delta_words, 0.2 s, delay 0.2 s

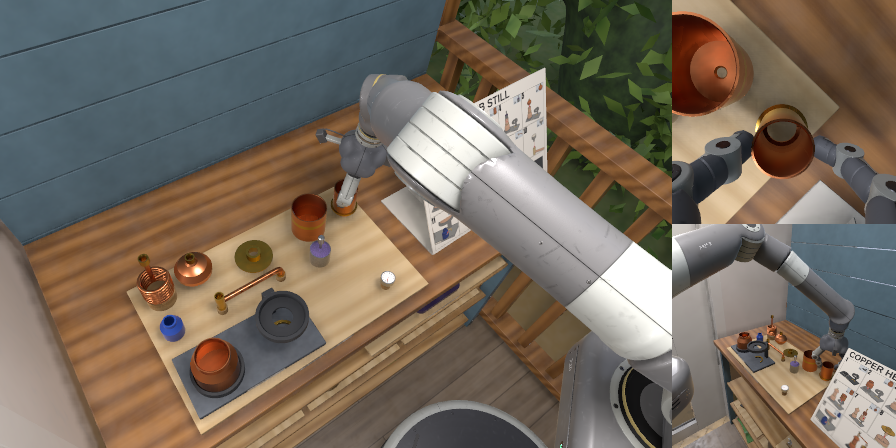R 88 845 705, -16 98 6, 25 -2 97, 48, tips 0 -37 176, 30 114 165, 0 34 178, -30 115 165. Base. Camera 940, 6 81 58, 100 -7 0

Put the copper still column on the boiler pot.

R left 11 up 65 tipaway 0 close 15t500519495i500488508m500470490r500487509 B500500500
